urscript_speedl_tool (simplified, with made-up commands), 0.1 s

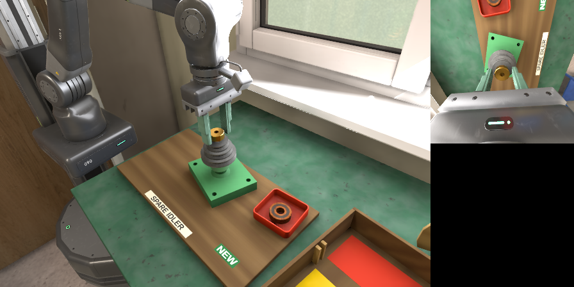R -27 335 476, 0 100 0, -74 0 -68, 43. Camera 482, -5 60 79, 100 9 0

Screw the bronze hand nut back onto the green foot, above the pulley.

speedl(in_tool([0.000, 0.000, 0.000, -0.01, -0.02, 0.04]), a=5)
rq_move(170)
